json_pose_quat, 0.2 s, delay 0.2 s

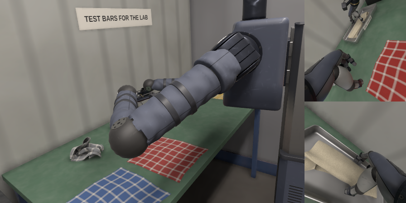R 716 -212 33, 0 0 -100, 99 -13 0, 82, tips 15 -2 124, 24 95 125, 6 96 126, -10 40 66, -22 39 59. L 501 140 118, 0 0 -100, -74 67 1, 29, tips 15 -17 124, 15 -77 126, 6 -44 74, -10 -40 66, -21 -39 59. Base. Camera -49 822 530, 51 -80 -31, -86 -50 -9
{"right": {"position": [0.716, -0.212, 0.033], "rotation": [0.001, 0.753, 0.658, -0.001], "gripper": 0.082, "thumb": [0.015, -0.002, 0.124], "index": [0.024, 0.095, 0.125], "middle": [0.006, 0.096, 0.126], "ring": [-0.010, 0.040, 0.066], "little": [-0.022, 0.039, 0.059]}, "left": {"position": [0.501, 0.140, 0.118], "rotation": [0.001, 0.407, -0.914, -0.003], "gripper": 0.029, "thumb": [0.015, -0.017, 0.124], "index": [0.015, -0.077, 0.126], "middle": [0.006, -0.044, 0.074], "ring": [-0.010, -0.040, 0.066], "little": [-0.021, -0.039, 0.059]}, "base": [0.000, 0.000, 0.000]}

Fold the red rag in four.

{"right": {"position": [0.712, -0.211, 0.072], "rotation": [0.001, 0.750, 0.661, -0.001], "gripper": 0.083, "index": [0.024, 0.096, 0.126], "middle": [0.006, 0.095, 0.126], "little": [-0.021, 0.039, 0.059]}, "left": {"ring": [-0.010, -0.040, 0.067]}}
